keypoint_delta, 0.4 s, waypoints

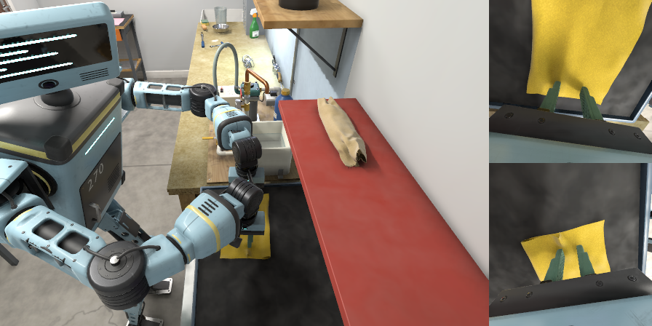R 0 724 455, -1 100 0, -100 -1 1, 25. L 9 726 632, 0 100 0, -100 0 2, 38. Base. Camera 746, 0 67 74, 100 0 0

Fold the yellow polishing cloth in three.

R500503500500501500500501500 L500503501499499499499499500 B500500500
